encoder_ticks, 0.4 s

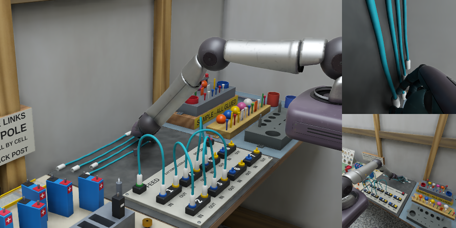R joints -9 95 -7 46 91 -41 -111, 742 -87 12, -1 -77 -64, 100 -2 0, 12, tips 14 27 125, 15 66 126, 6 43 74, -10 40 66, -21 39 60. Torso joints 887. Base. Camera -197 1218 714, 51 -79 -35, -83 -55 3
1940,3125,1968,2568,3085,1586,787,12,14,27,125,15,66,126,6,43,74,-10,40,66,-21,39,60,887,0,0,2048

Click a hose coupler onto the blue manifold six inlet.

1940,3128,1968,2565,3085,1585,785,7,15,33,124,15,62,125,6,43,74,-10,40,66,-21,39,60,887,0,0,2048
